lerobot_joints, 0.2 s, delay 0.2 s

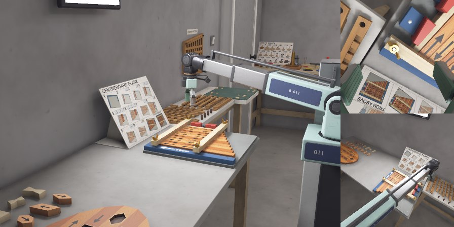R joints 107 98 148 148 0 -98 126, -167 -716 1004, 0 0 -100, 80 61 0, 96. Torso joints 634. Base. Camera 1554 -31 1440, -88 -41 -26, -42 91 0
{"j1.pos": 106.8, "j2.pos": 98.2, "j3.pos": 148.0, "j4.pos": 148.0, "j5.pos": -0.1, "j6.pos": -98.2, "j7.pos": 125.9, "grip.pos": 100, "t1.pos": 633.8, "forward.pos": 0.0, "left.pos": 0.0, "turn_left.pos": 0.0}

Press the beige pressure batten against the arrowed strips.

{"j1.pos": 106.8, "j2.pos": 104.2, "j3.pos": 116.3, "j4.pos": 116.3, "j5.pos": -0.1, "j6.pos": -104.3, "j7.pos": 125.9, "grip.pos": 100, "t1.pos": 633.7, "forward.pos": -0.2, "left.pos": 0.0, "turn_left.pos": 0.0}
